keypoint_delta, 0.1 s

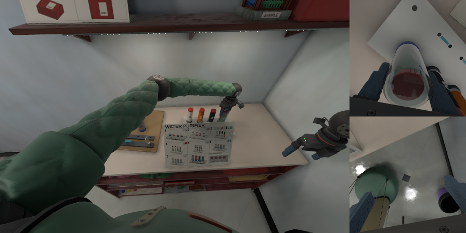R 532 502 235, 0 100 0, 99 0 -12, 110. L 369 669 645, 0 100 0, -90 0 -44, 57. Base. Head 7 47. Camera 818, 0 74 68, 100 1 0

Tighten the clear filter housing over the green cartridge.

R500500500500500501500500501 L500503499509499520491499480 B500500500
